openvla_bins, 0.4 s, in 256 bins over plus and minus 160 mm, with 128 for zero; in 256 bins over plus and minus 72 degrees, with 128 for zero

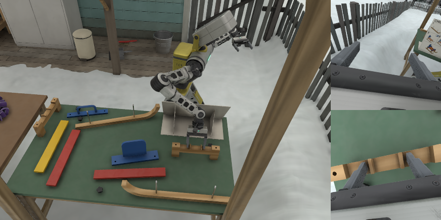R 182 215 1535, -5 95 31, -100 -7 4, 88. L 630 -488 2042, 27 79 -54, -96 19 -19, 110. Base. Camera 1318, 2 -72 -69

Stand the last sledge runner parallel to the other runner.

127 120 119 128 128 128 175 128 128 128 128 128 128 255 128 128 128
